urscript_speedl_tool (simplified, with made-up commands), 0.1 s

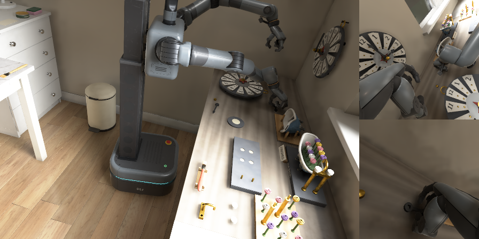R 694 761 1239, 0 100 -1, 86 0 -51, 12, tips 17 27 107, 26 66 109, 6 44 75, -13 40 67. L 644 497 1466, 1 100 0, -67 1 75, 19, tips 17 -22 107, 26 -71 109, 6 -44 74, -13 -40 66. Base. Camera 1530, 9 60 80, 99 -15 0

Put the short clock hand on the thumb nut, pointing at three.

right: speedl(in_tool([-0.005, -0.001, 0.039, 0.00, 0.00, 0.00]), a=5)
right: rq_move(224)
right: set_thumb([0.000, 0.000, 0.000])
right: set_index([0.000, 0.000, 0.000])
right: set_middle([0.000, 0.000, 0.000])
right: set_ring([0.000, 0.000, 0.000])
left: speedl(in_tool([0.000, 0.000, 0.000, 0.00, 0.00, 0.00]), a=5)
left: rq_move(202)
left: set_thumb([0.000, 0.000, 0.000])
left: set_index([0.000, 0.000, 0.000])
left: set_middle([0.000, 0.000, 0.000])
left: set_ring([0.000, 0.000, 0.000])
set_base([0.000, 0.000, 0.00])
